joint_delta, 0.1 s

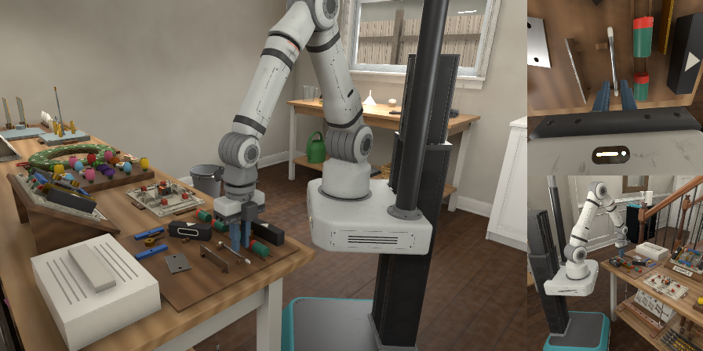R joints -48 25 123 -1 32 -86, 349 323 38, 1 0 -100, -71 -70 -1, 17. Torso joints 406. Base. Camera 257 1040 459, 5 -94 -33, -100 -6 0

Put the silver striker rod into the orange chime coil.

R500505502503493498500 B500500500
